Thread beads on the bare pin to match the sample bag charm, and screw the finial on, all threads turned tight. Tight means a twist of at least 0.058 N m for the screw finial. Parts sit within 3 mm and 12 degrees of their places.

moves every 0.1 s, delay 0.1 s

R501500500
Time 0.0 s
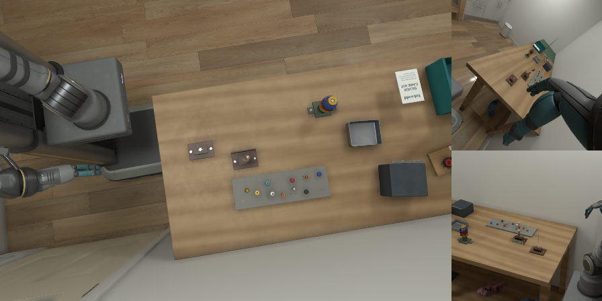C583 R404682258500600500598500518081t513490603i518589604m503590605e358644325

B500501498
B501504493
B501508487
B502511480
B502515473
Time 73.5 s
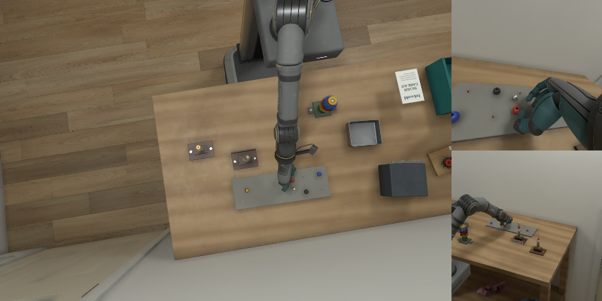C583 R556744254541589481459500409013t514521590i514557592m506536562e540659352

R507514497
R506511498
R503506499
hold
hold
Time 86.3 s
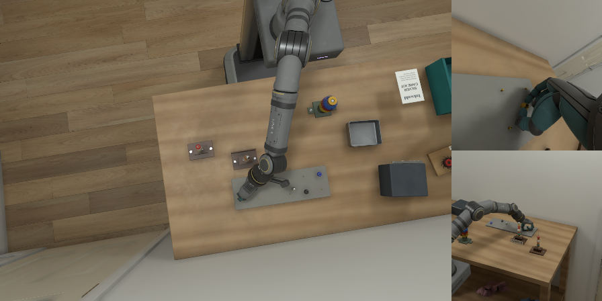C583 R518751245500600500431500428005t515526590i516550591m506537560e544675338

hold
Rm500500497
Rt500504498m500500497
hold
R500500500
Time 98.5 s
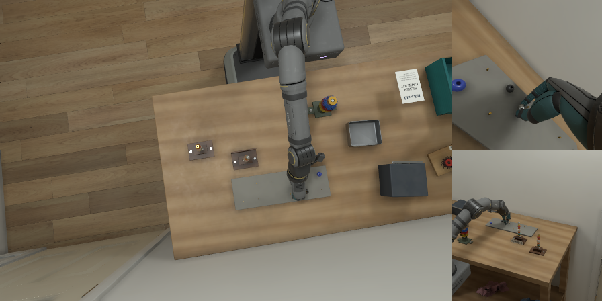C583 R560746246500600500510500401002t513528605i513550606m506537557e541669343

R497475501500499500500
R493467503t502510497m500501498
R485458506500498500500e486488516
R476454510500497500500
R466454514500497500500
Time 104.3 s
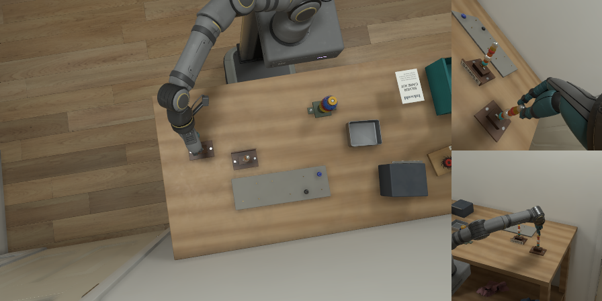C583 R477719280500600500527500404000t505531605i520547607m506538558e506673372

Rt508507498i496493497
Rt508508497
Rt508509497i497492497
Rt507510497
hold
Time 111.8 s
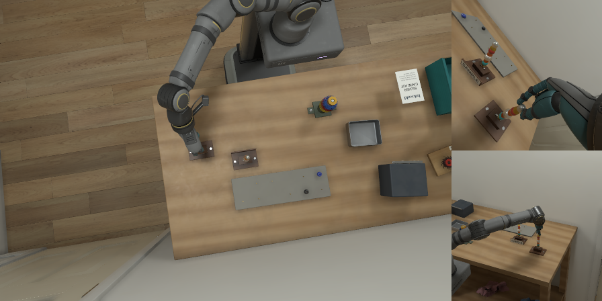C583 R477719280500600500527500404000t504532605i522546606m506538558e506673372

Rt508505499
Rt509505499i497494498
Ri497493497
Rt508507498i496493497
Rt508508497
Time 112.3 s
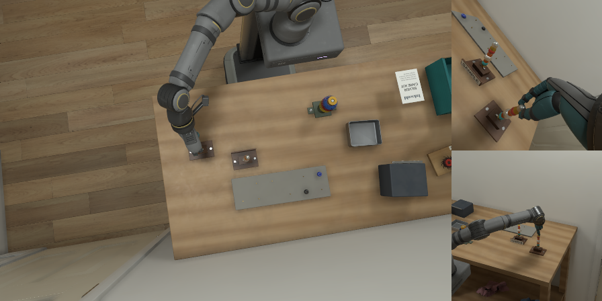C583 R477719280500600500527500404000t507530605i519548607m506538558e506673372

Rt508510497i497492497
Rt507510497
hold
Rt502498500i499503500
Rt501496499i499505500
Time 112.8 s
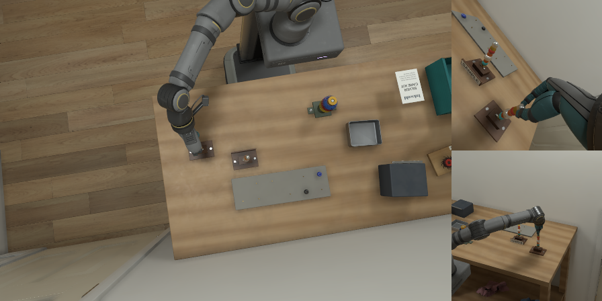C583 R477719280500600500527500404003t513528606i513550606m506538558e506673372

Rt499496500i500504500
Rt495498500i504502500
Rt491501500i509499500
Rt489505500i510496500
Rt492506500i507495500
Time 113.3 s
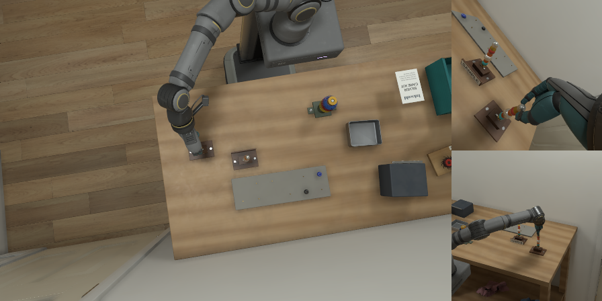C583 R477719280500600500527500404009t509525605i517554606m506538558e506673372

Rt499508499i502493499
Rt506510499i497491498
Rt508510498i495490497
Rt508505499i495493498
Rt508505499
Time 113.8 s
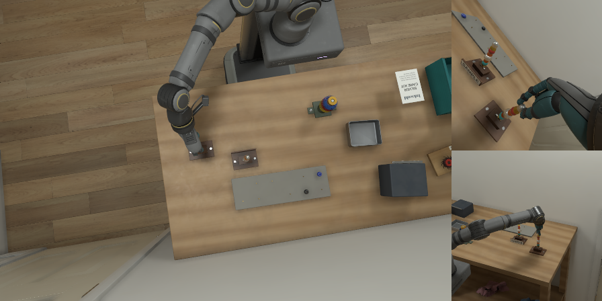C583 R477719280500600500527500404000t504533605i522547606m506538558e506673372

hold
Rt508507498i497493497
Rt508507498i497493497
Rt508508497
Rt508509497i497492497
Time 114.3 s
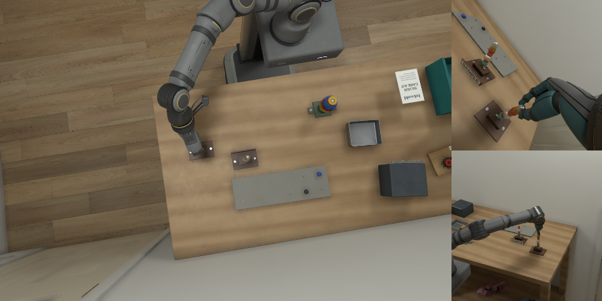C583 R477719280500600500527500404001t507530605i518548606m506538558e506673372

Rt507510497
hold
Rt502499500i499501500
Rt501496499i499504500
Ri499505500
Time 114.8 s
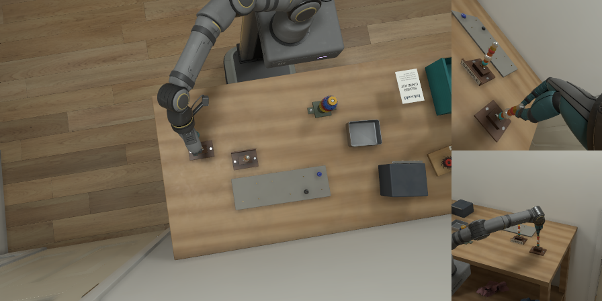C583 R477719280500600500527500404003t513528605i513550606m506538558e506673372

Rt497497500i502503500
Rt493500500i507501500
Rt489503500i510497500
Rt490506500i509495500
Rt496507500i504494500
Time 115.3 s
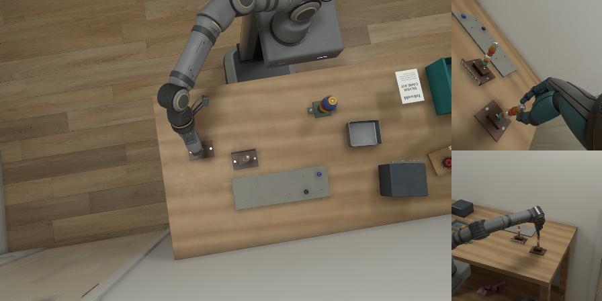C583 R477719280500600500527500404008t507525605i519553606m506538558e506673372

Rt503509500i499492499
Rt508510499i495489498
Rt509507499i495492498
Rt508505499
hold
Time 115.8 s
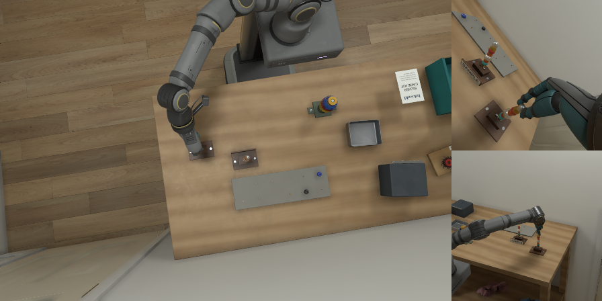C583 R477719280500600500527500404000t505533605i521547607m506538558e506673372

Rt508506498i497493497
Rt508507498i497493497
Rt508508497i497493496
Ri497492497
Rt507510497
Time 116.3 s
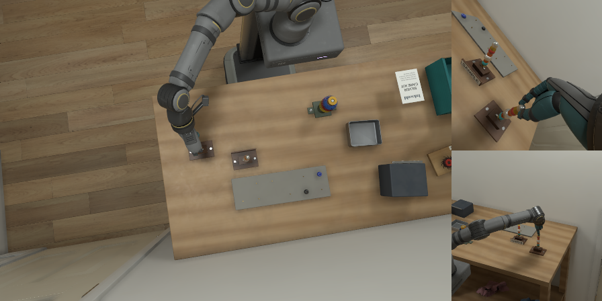C583 R477719280500600500527500404002t509529605i517549606m506538558e506673372

Ri498491497
Rt503500500i498500500
Rt502497500i499503500
Rt501496500i499504500
Rt499497499i501503499
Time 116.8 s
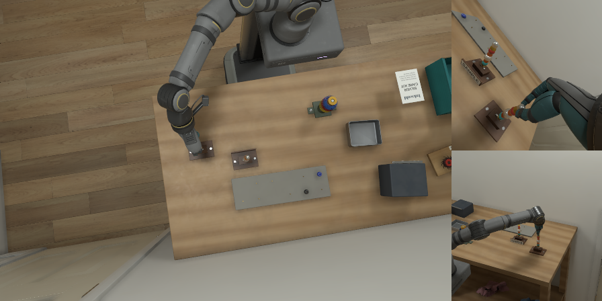C583 R477719280500600500527500404005t513527606i513551607m506538558e506673372

Rt494499500i505501500
Rt490502500i509498500
Rt489505500i510496500
Rt493506500i506495500
Rt500508499i501493499
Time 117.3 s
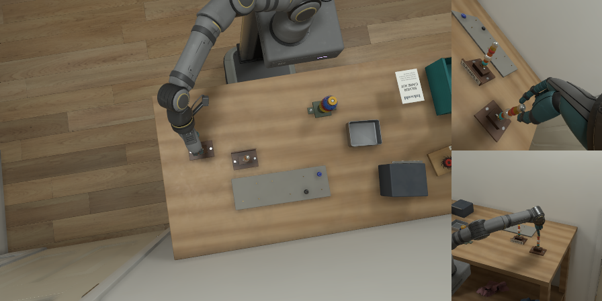C583 R477719280500600500527500404006t505526605i521552606m506538558e506673372

Rt506510499i496490498
Rt509510498i495489497
Rt508505499i496493498
Rt508505499
Rt508505499i496494497
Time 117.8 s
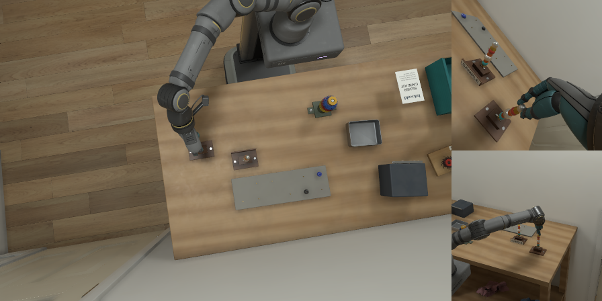C583 R477719280500600500527500404000t504532605i521546606m506538558e506673372

Rt508507498
Rt508507498i496493497
Rt508508497
Ri497492497
Rt507510497
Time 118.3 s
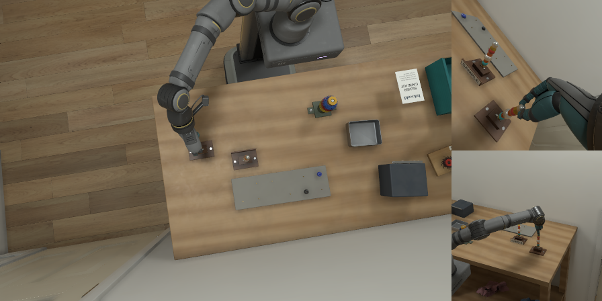C583 R477719280500600500527500404002t509529605i516549606m506538558e506673372

hold
Rt502499500i499502500
Rt501496500i500505500
Rt500496500
Rt496498500i503503500
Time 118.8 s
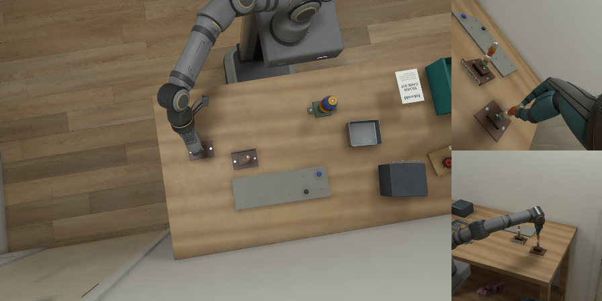C583 R477719280500600500527500404006t513527605i513552606m506538558e506673372

Rt491501500i507500500
Rt488504500i510496500
Rt491506500i508494500
Rt497507499i503493499
Rt505509499i498491498
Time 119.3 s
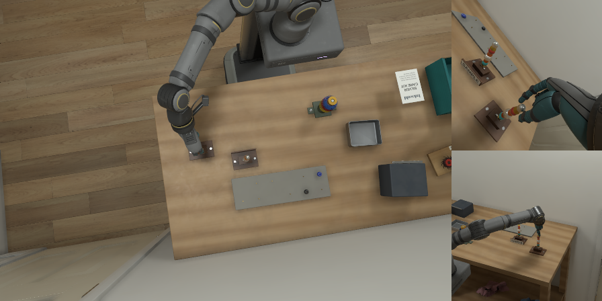C583 R477719280500600500527500404005t502527606i523551606m506538558e506673372

Rt508510499i495490498
Rt509506500i496493499
Rt508505499i496494498
hold
Rt508506498i497493497
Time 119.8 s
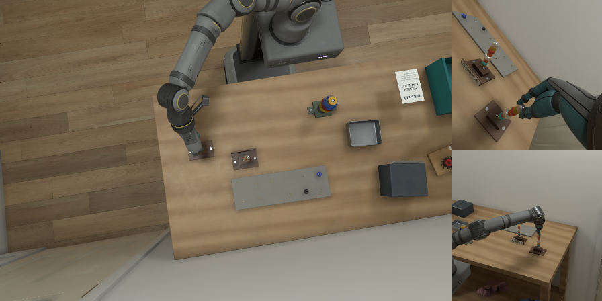C583 R477719280500600500527500404000t506531606i520547607m506538558e506673372

Rt508508498i497493497
Rt508508497i496493497
hold
Rt507510497i497491497
Ri499491497
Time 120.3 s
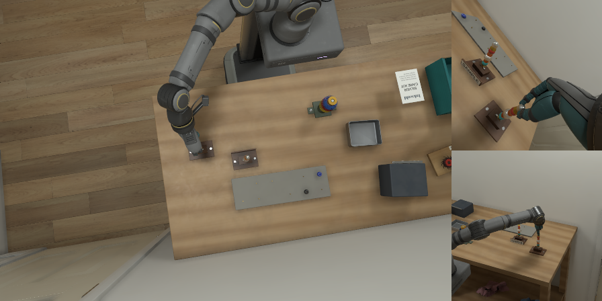C583 R477719280500600500527500404003t510528605i515549606m506538558e506673372

Rt502500500i498501500
Rt501497500i499504500
Rt501496500i500505500
Rt498497499i501503499
Rt493499500i506501500
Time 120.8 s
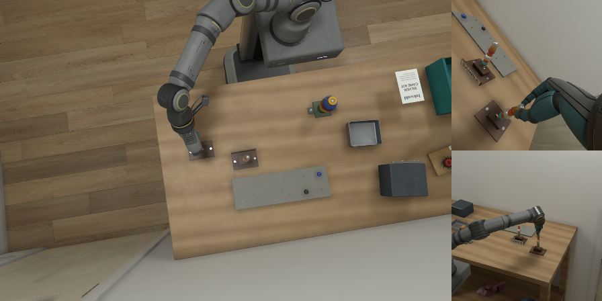C583 R477719280500600500527500404007t513526606i513553606m506538558e506673372

Rt489503500i509497500
Rt489505500i510495500
Rt495507499i506494499
Rt502509499i500492499
Rt507510499i495490498
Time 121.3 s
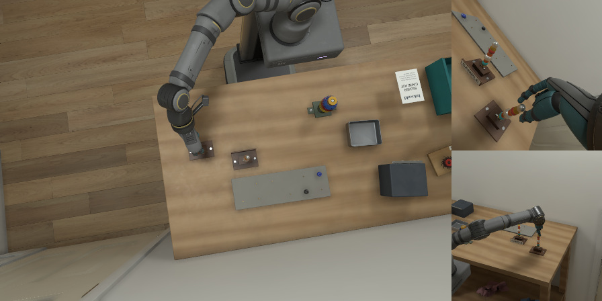C583 R477719280500600500527500404003t502528605i524550606m506538558e506673372

Rt508509499i495490498
Rt508505499i496494498
Rt508505499
Rt508505498i496494497
Rt508507498
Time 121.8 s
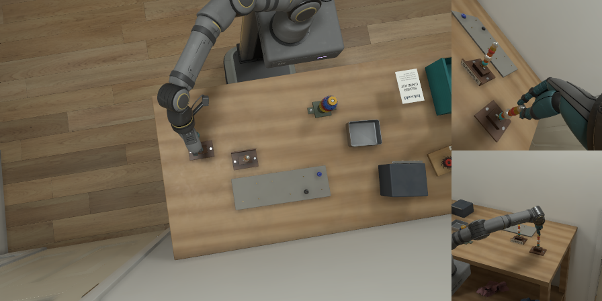C583 R477719280500600500527500404000t505531605i520547606m506538558e506673372

Rt508508498i496493497
Rt508509497
Rt508510497i498492497
Ri499491497
hold
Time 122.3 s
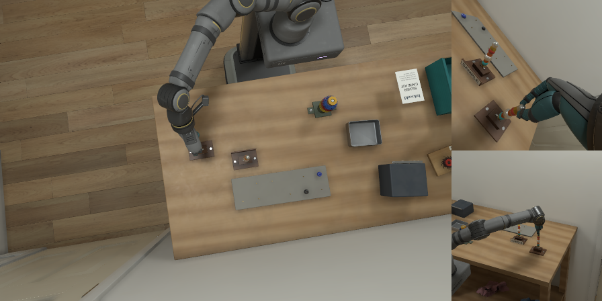C583 R477719280500600500527500404003t511529605i515549606m506538558e506673372

Rt501498500i498502500
Rt501495500i499505500
Rt499496500
Rt495498500i504502500
Rt491501500i509499500
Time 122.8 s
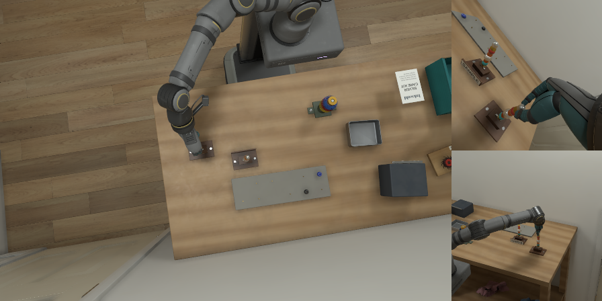C583 R477719280500600500527500404008t513525605i513553606m506538558e506673372

Rt489505500i511496500
Rt492506499i507495499
Rt499508499i502493499
Rt505510499i496491498
Rt508510499i495489498
